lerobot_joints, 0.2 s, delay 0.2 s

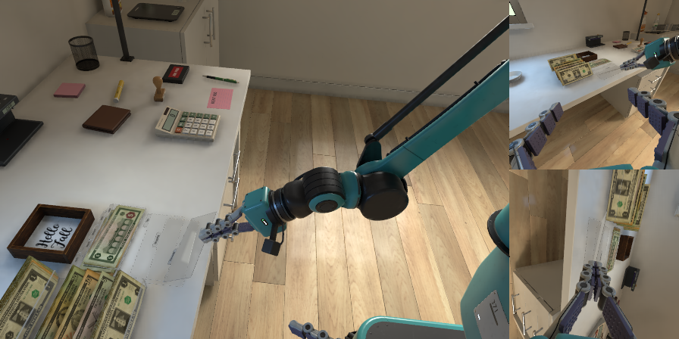R joints -9 39 147 -7 35 105, 732 -82 805, 81 6 -58, 58 -8 81, 0. L joints 19 29 160 65 54 115, 597 171 866, 79 -51 -34, -49 -86 16, 116. Torso joints 7. Camera 626 342 1401, 4 -73 -69, -99 -10 5
{"right_j1.pos": -9.2, "right_j2.pos": 38.6, "right_j3.pos": 147.1, "right_j4.pos": -7.0, "right_j5.pos": 35.4, "right_j6.pos": 105.5, "right_grip.pos": 0, "left_j1.pos": 18.7, "left_j2.pos": 29.2, "left_j3.pos": 160.2, "left_j4.pos": 65.4, "left_j5.pos": 54.2, "left_j6.pos": 114.7, "left_grip.pos": 100, "t1.pos": 6.5}

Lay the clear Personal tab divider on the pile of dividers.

{"right_j1.pos": -9.0, "right_j2.pos": 37.1, "right_j3.pos": 143.0, "right_j4.pos": -6.6, "right_j5.pos": 35.4, "right_j6.pos": 105.0, "right_grip.pos": 0, "left_j1.pos": 18.7, "left_j2.pos": 29.2, "left_j3.pos": 160.2, "left_j4.pos": 65.4, "left_j5.pos": 54.2, "left_j6.pos": 114.7, "left_grip.pos": 100, "t1.pos": 6.5}
